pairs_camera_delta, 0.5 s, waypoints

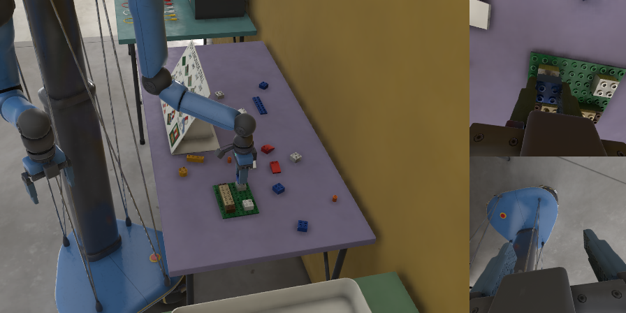R -497 90 1320, -4 76 65, -75 41 -53, 94. L 23 70 1690, -3 76 64, 24 63 -74, 31. Base. Camera 1969, 4 -76 -65

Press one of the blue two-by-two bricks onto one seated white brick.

R: position x=+0 y=+0 z=+0 | L: position x=-1 y=+8 z=+8 grip=-30 | base forward=+0 left=+0 turn_left=+0.0
